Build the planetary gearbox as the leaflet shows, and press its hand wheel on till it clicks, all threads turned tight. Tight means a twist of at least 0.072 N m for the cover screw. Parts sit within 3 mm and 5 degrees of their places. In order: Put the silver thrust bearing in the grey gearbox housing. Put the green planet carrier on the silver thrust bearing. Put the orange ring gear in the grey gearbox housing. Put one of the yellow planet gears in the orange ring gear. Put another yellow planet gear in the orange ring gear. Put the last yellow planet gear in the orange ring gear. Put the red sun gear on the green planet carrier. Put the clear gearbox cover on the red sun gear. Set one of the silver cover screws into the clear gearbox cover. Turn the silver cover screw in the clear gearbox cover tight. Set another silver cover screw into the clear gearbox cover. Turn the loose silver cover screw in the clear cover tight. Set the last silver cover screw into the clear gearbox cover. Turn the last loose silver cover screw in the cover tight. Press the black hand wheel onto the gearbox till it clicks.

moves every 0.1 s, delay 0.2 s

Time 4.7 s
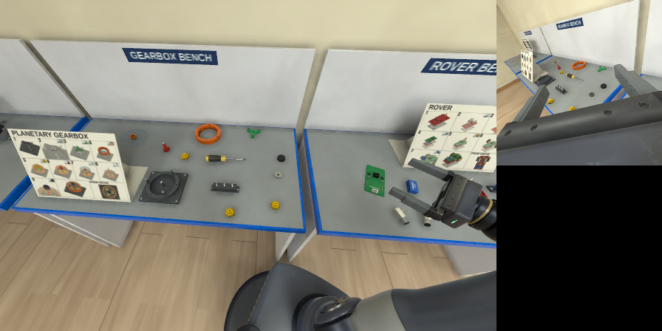C553 R595600312430511571571497571110e582533247

hold
B499502500
B498508500
B496517500
B493525500
B491533500
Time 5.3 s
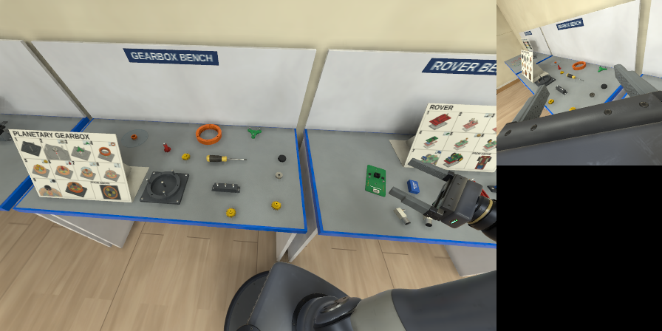C553 R594600312430511571571497571110e581533247

B489540500
B487546500
B485552500
B484557500
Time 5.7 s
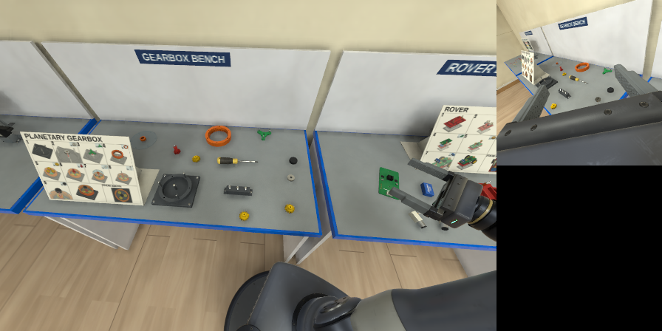C553 R592598320430511571571497570110e581531254

B483562500
B483564500
B482566500
B482567500
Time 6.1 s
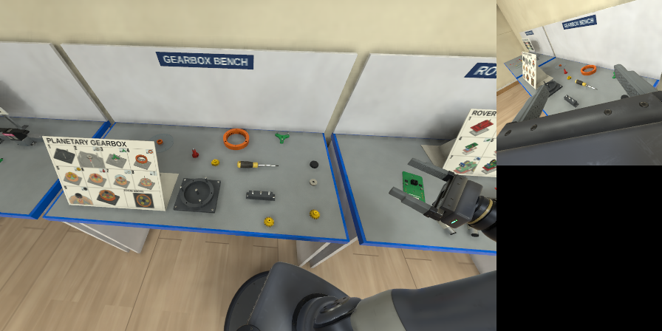C553 R591596320430511571571497570110e580530254

B481568500
B482567500
B482565500
R500500500 B483561500
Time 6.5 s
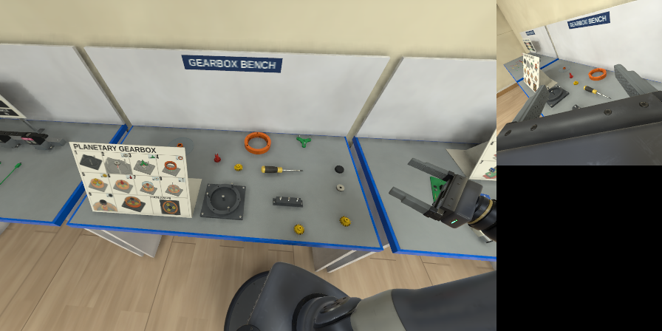C553 R592598322430511571571497570110e582531257

B484558500
B486553500
B487547500
B489540500
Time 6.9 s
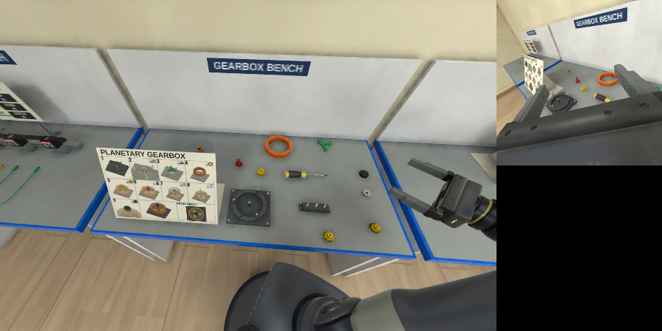C552 R590598319430511571571497570110e580531253

B491532500
B493525500
B495517500
B498508500
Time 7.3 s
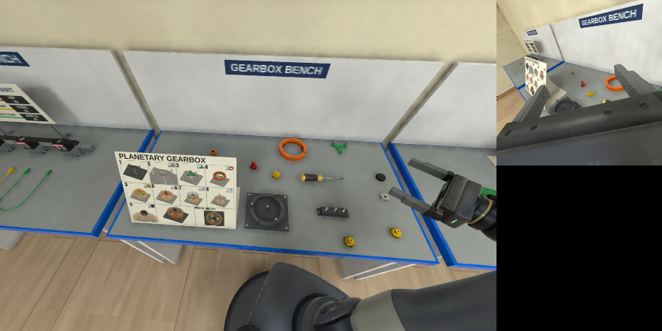C553 R594599316431511572572497570110e581532250

hold
hold
hold
hold
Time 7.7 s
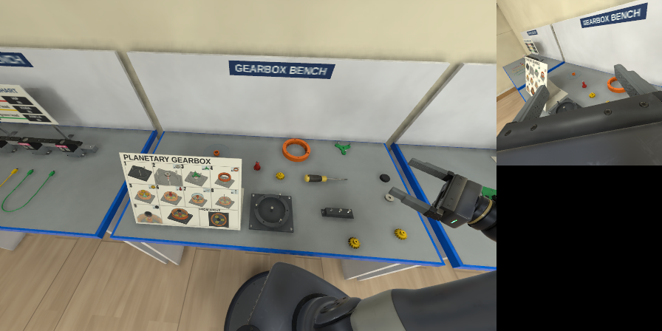C553 R596600316431511572572497569110e581533252

R506508503498503499460
R513517506495506498460
R520526509492509497460
R525532511490512496460
R529536513489513495461
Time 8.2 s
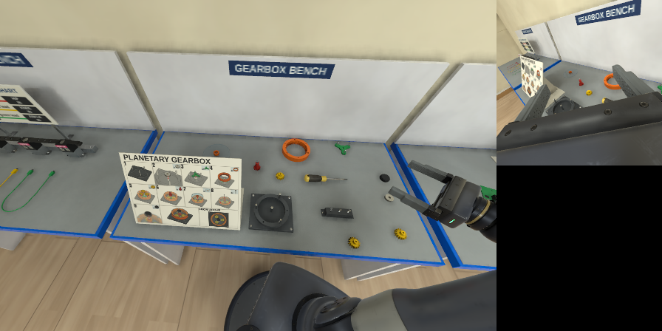C553 R599603318434514574575499566101e583534252

R530537513489513495500
R530538513488513496500
R530539512488514496500
R530539512488514495500
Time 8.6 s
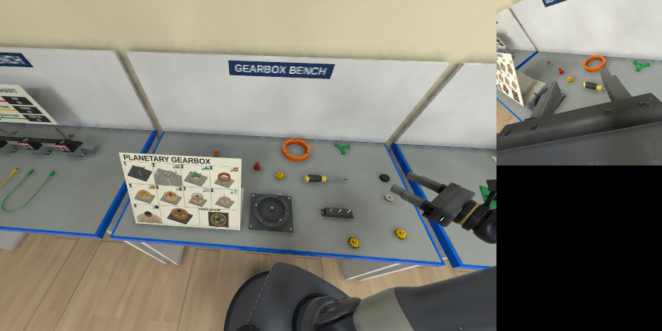C553 R610619323450530581585503552065e589537255

R530538512487513496500
R531539512487513496500
R531539512487513496500
R530539511487513496500
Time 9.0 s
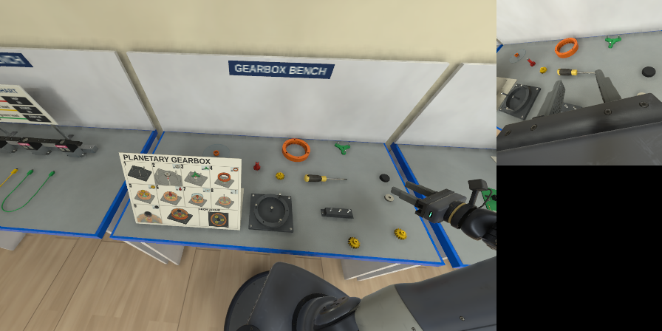C553 R624636328468548582594506534053e595541259

R530539511487513496500
R531540511487513496500
R531539511488512496500
R530537510488512497500
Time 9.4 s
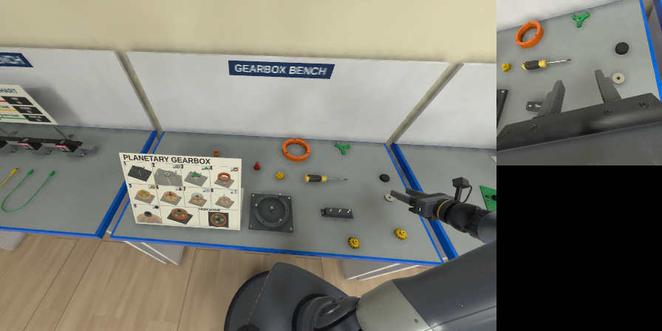C553 R637653333486564575599505514053e601548266

R527535509488512497500
R521526507491509497500
R514517505494506498500
R507508502
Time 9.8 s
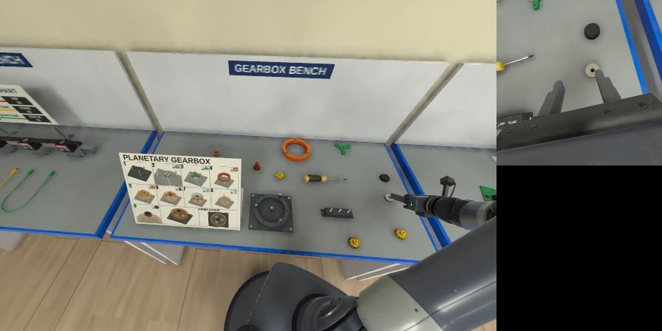C553 R650670338501578563600502496053e606557274

hold
hold
hold
hold
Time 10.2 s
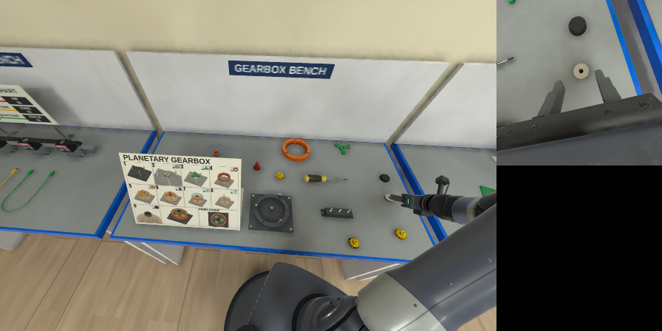C553 R654675339505581559600500491053e608560277

hold
R499499499
R499498498
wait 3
R500506504
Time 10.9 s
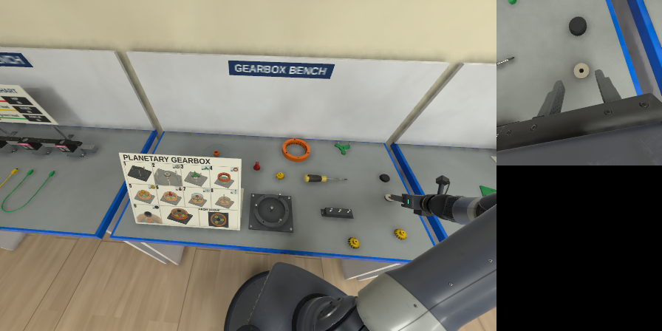C553 R654675339505581559600500491053e608560276

R500513508
R501520513
R502523515
R502520513
R501515510
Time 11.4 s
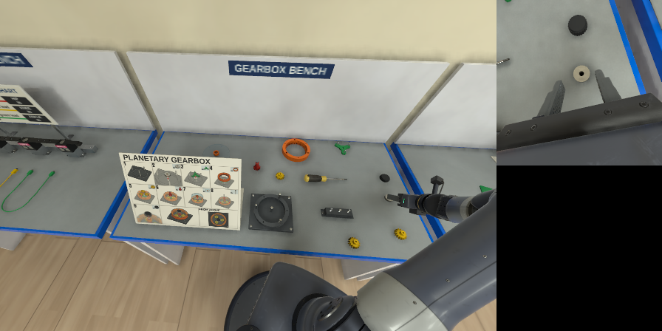C553 R654680342505581559600500491053e610564280

R500511507
R500508505
R500504502
hold
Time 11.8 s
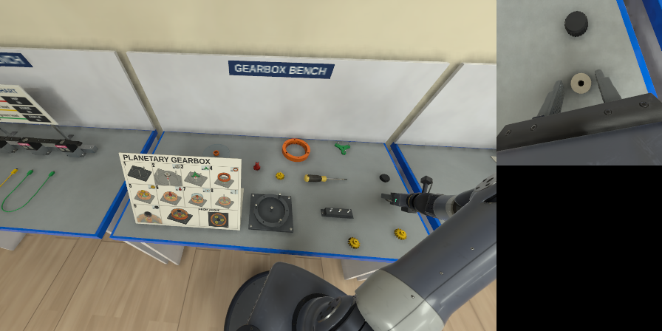C553 R655688347505581559600500491053e612571284

R499499499
R499499499500500500470
hold
hold
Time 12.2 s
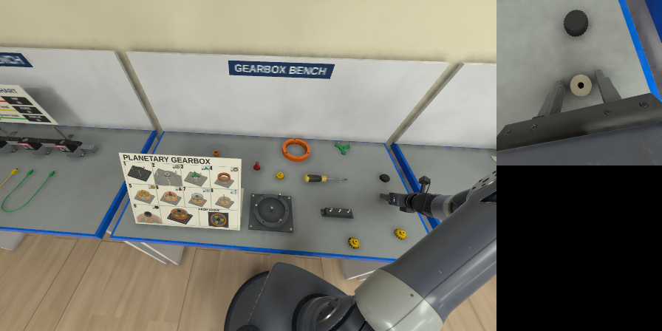C553 R655689348505581559600500491053e613572285

hold
hold
hold
hold
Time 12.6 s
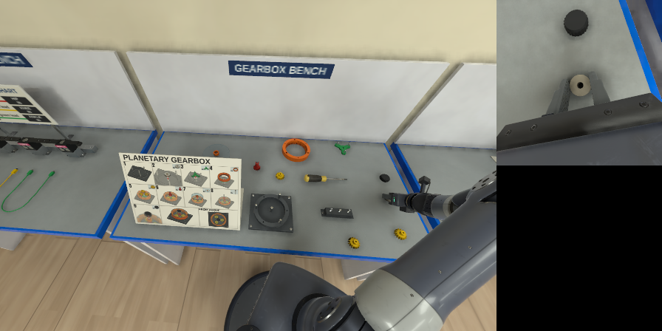C553 R655689348505581559600500491033e613572285

hold
R497490499
R492481499
R478477497500498500500
R462479495500496500500
R453483494500495500500
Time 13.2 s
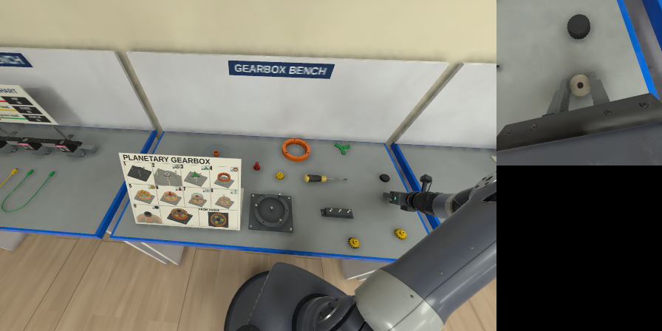C553 R653685348505581559600500491032e611569284

R448488494500495500500
R446492494500494500500
R445494494500493500500
R446494494500492501500
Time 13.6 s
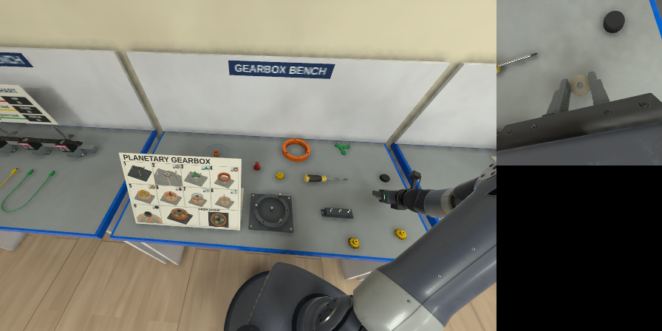C553 R635678346502581559600500497032e601558283

R446494493500492501500
R446495493500492500500
R446495493500491500500
R445494493500490501500
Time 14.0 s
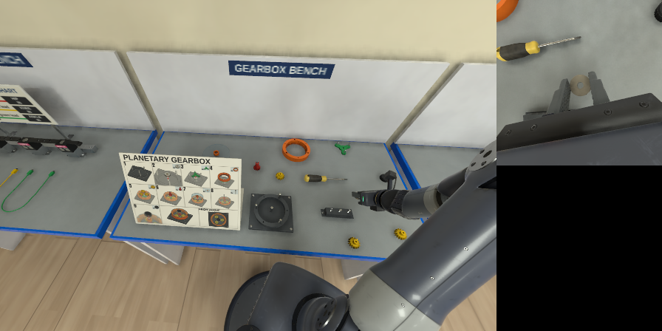C553 R611675343495581559600500508032e591550284

R446494493500489501500
R446494493500489500500
R446494494500488500500
R445494493500488501500
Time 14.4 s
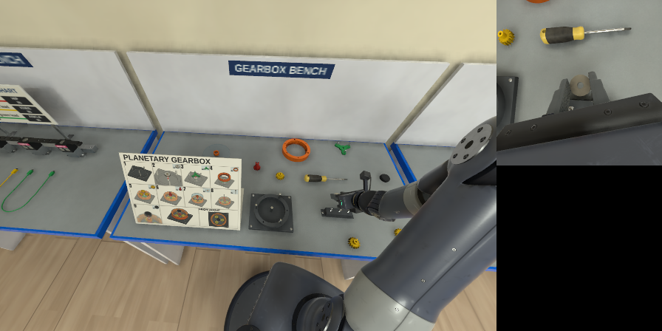C553 R587673341487581557597500523032e580545284

R446495493500487501500
R446495493500486500500
R445495493500486500500
R445496492500486501500
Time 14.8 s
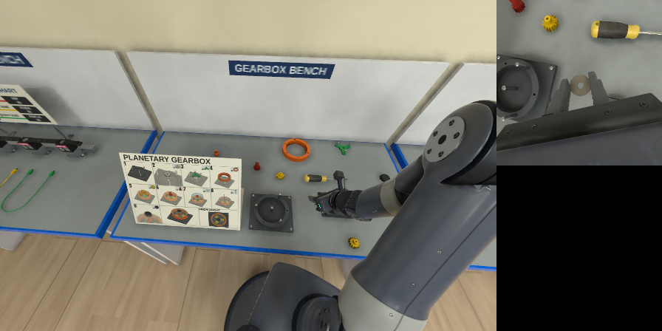C553 R564671338477581554592500540032e568541285

R445497492500486501500
R449498492500486501500
R453498493500487501500
R464499495500490501500
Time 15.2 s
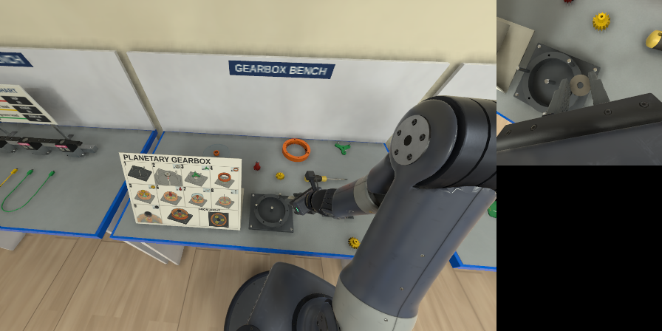C553 R540669335467581547581500558032e556540285

R475500496501493501500
R488500497
R497500499500499500500
hold
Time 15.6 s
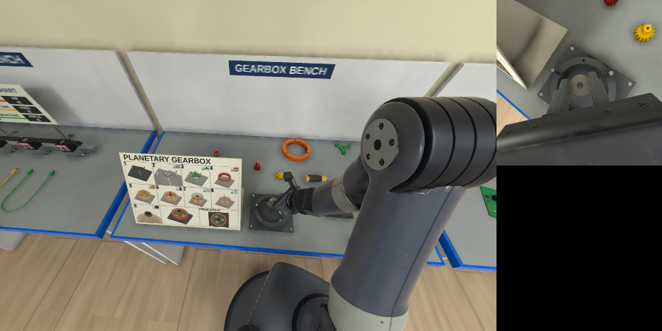C553 R524669333459581542572500570032e548540286

hold
hold
hold
R502499499
hold
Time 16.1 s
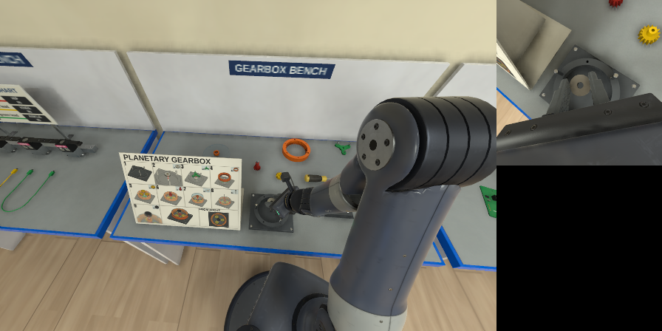C553 R523669333459581542571500571032e548540286

hold
R501500499
hold
hold
R502505497
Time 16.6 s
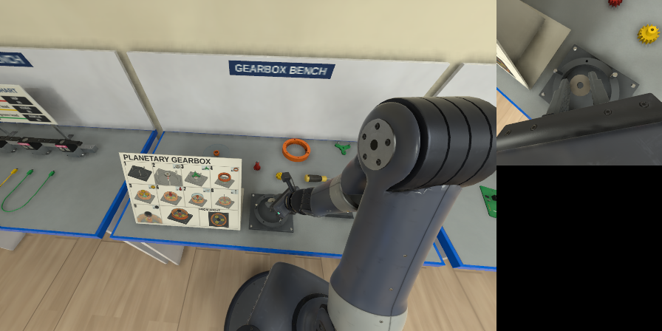C553 R523669333459581541571500571032e548540286

R503510494
R503513495
R502512498
R501507499
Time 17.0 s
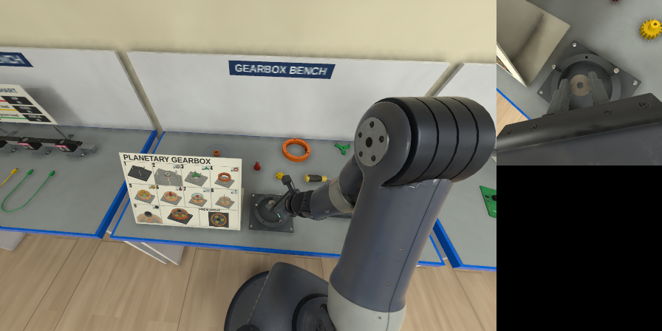C553 R524672332459581542571500571032e549541289

hold
hold
hold
hold
hold
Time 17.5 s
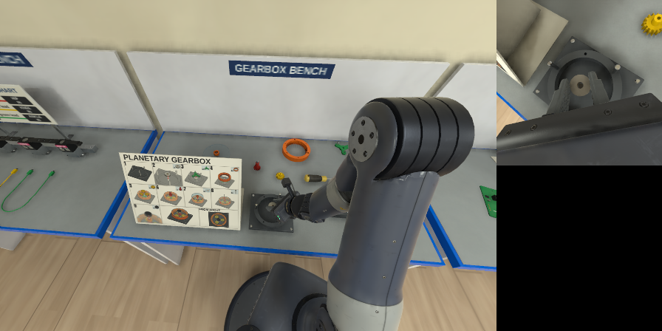C553 R524675331459581541571500571032e549544292

R499499499
hold
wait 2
R501501500
R501503500
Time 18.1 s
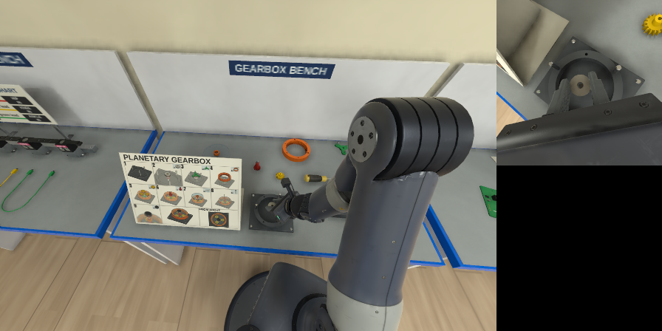C553 R524675331459581541571500571032e548544292

R501505499
R501505499
R501505499
R500505499
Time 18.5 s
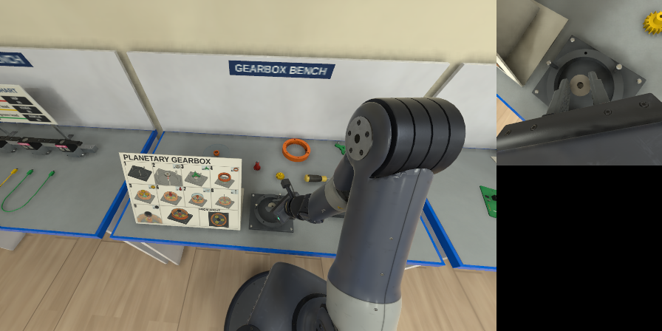C553 R524676331459581541571500571032e549545294

R500505499
R500505499
R501505500
R501505500
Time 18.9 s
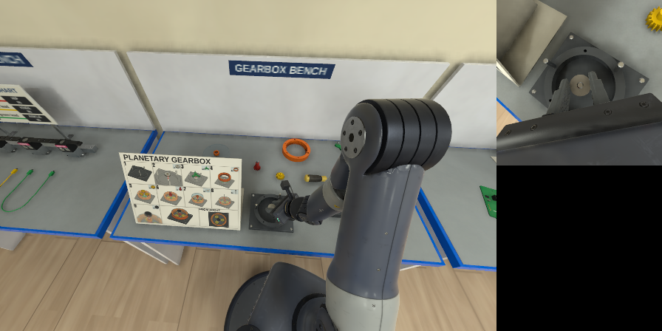C553 R524679331459581541571500571032e549547296

R501505499
R500505499
R500505499
R501505499
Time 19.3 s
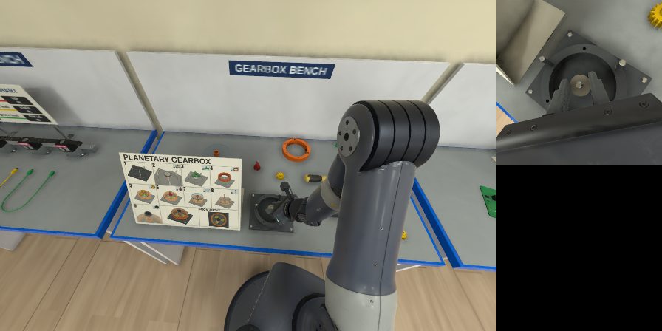C553 R524681331459581542571500570032e549549299

R501505499
R500505499
R500505499
R501505499
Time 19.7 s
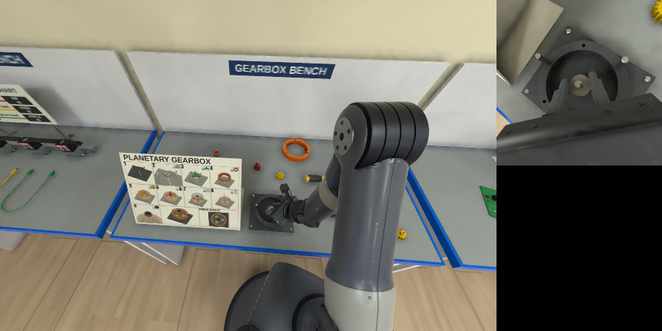C553 R524684331459581541571500571032e549552301

R501503499
R501503499
R501499499
hold
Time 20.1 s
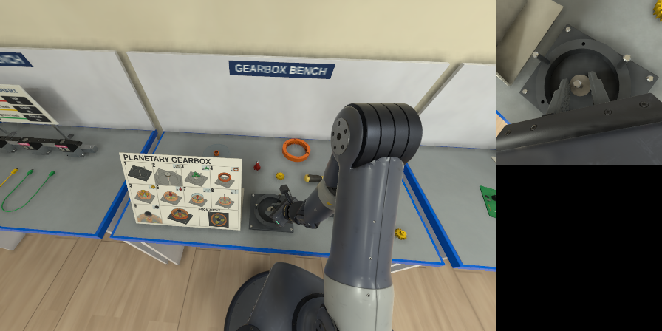C553 R524685331458581542571500571032e549553303

hold
hold
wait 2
R500500500500500500510
R500500500500500500506
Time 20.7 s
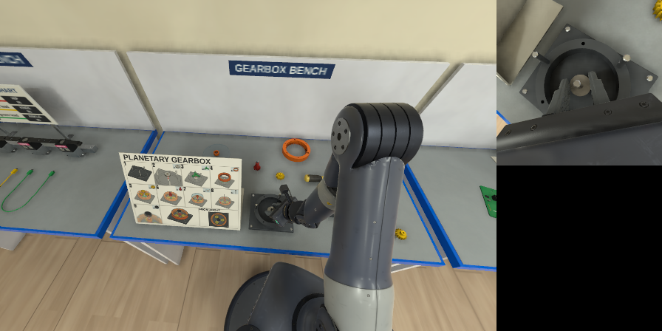C553 R524685331459581541571500571032e549553303

hold
hold
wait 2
R501489499
R501477499
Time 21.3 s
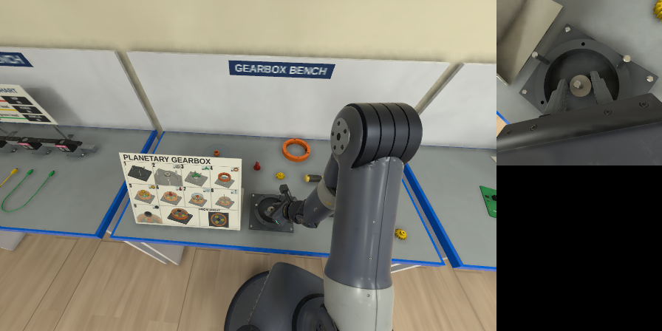C553 R524685331459581541571500571038e548553303

R504464501500502501500
R509460505500504501500
R524470517501509500500
R538486529501514500500
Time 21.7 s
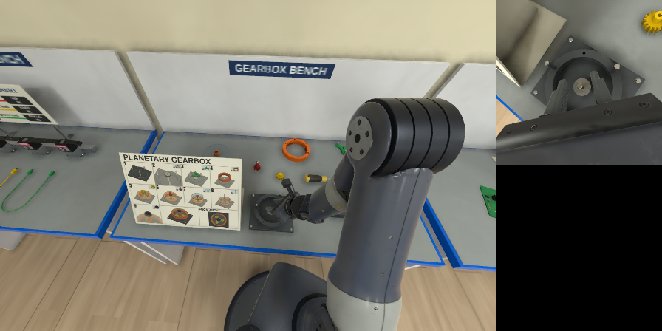C553 R525674332459581542572501569038e549545294

R545494535501517501500
R546497535501517501500
R546498535502516500500
R545499535502515500500
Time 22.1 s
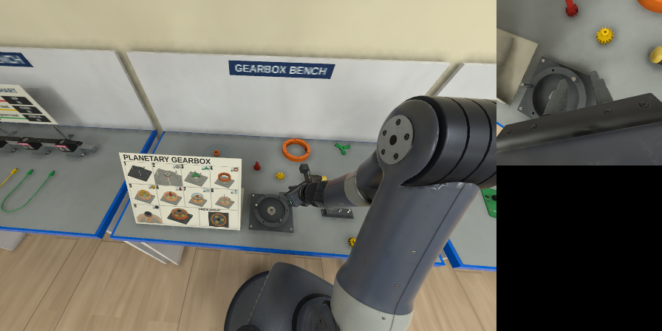C553 R541668344468580551585500553038e555541287

R545500534501515501500
R546500534502514500500
R546501534502513500500
R545503534502513500500
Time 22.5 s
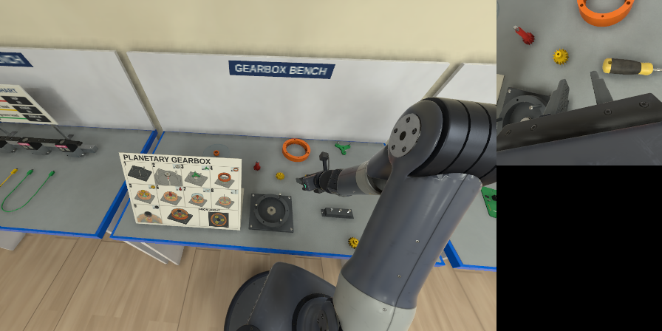C553 R561668360480579558595501532038e563544291

R545503534502512500500
R544503533501511500500
R544503533501511500500
R544504533502511500500
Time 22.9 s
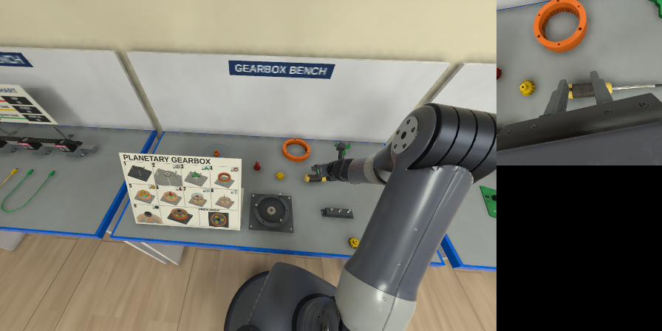C553 R580670374491577563599500515038e570550296

R544505533502510500500
R544506532502509500500
R543508532502509500500
R542509532502509500500
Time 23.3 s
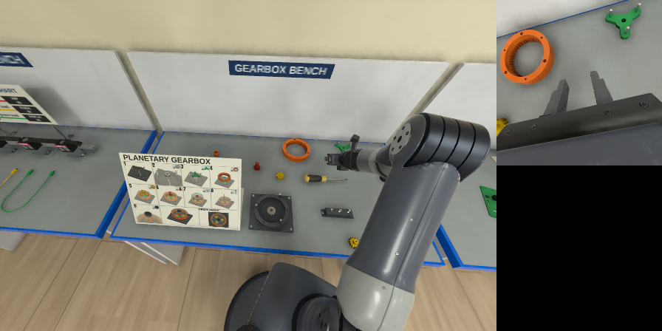C553 R600673389500576565600500499038e577559303

R540508531502508499500
R537507528501507499500
R529505521501505500500
R519504514501504500500
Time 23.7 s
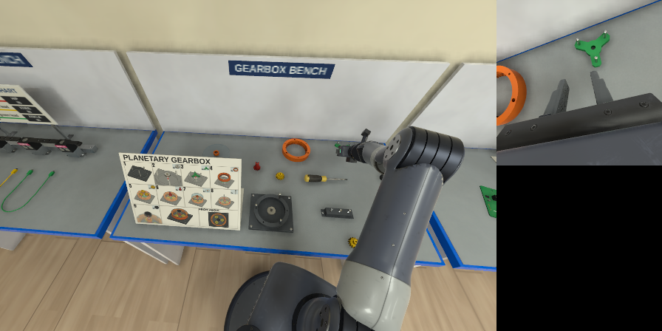C553 R615674404508575566599500488038e582570310

R509501506
hold
hold
hold
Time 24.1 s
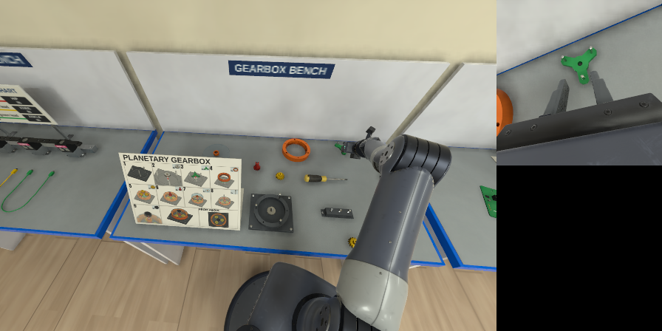C553 R622676410511575566599500484038e586578313

R501507505
R503514510
R504518511500499500500
R504516511
R503514509
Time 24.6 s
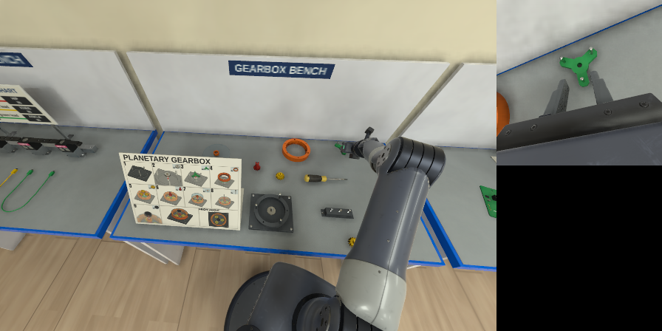C553 R626682411512575566598500482038e588585314

R502510507
R501505503
R500501500
hold
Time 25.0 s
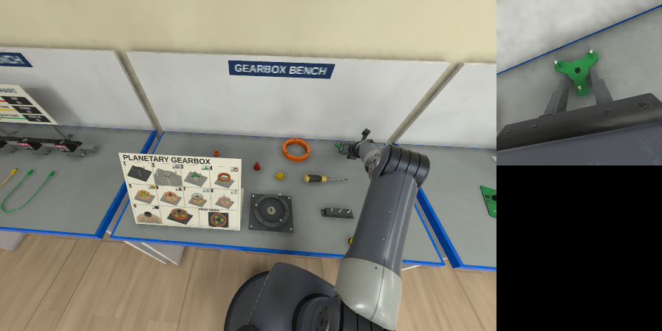C553 R624686416510575566599500484038e587591317

R500499499501500500471
R500499499
hold
hold
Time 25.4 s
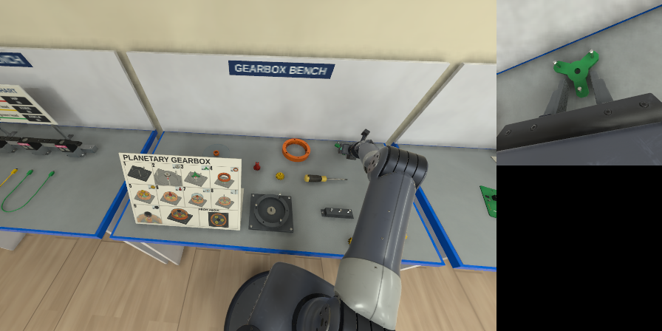C553 R624686417510574566599500484034e587591317

hold
hold
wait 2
R498490497500499500500
R494480494500497500500
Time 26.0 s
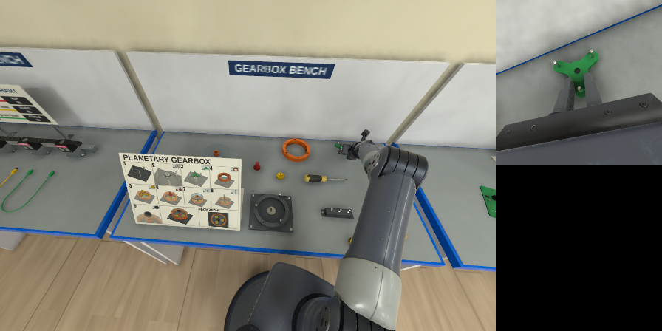C553 R624686417510574566599500484019e587591317

R483476485500493500500
R470478475500489500500
R462482468500485500500
R458488465500483500500
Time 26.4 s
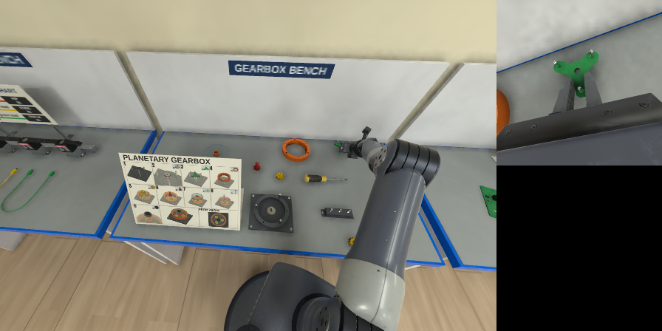C553 R618679412506574567600500492019e586584315

R457492463500482500500
R456493463500481500500
R456493463499481500500
R456494462499481500500
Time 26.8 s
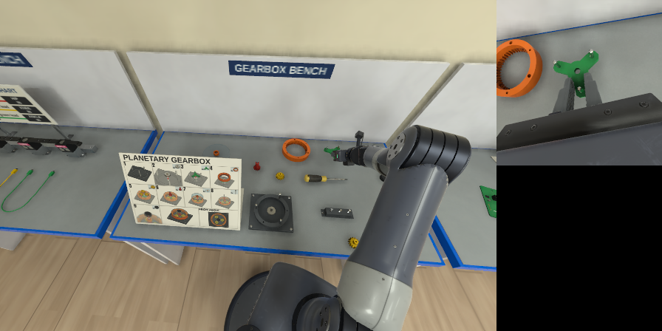C553 R604676396490574567599500515019e585570308

R457494463500481500500
R457494463500480500500
R459494464500480500500
R460495464500481500500
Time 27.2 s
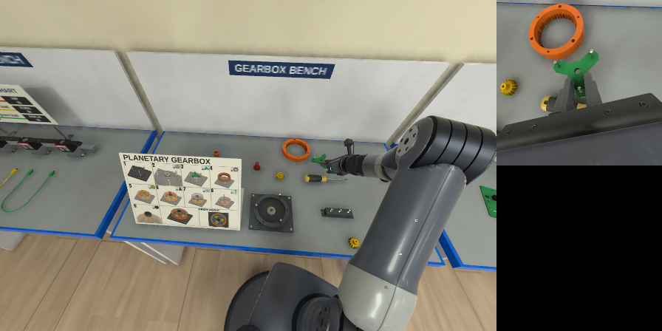C553 R585673381473574561591499542019e581561302

R460495464499481500500
R461495466499481501500
R462495466500481501500
R464495467500481500500
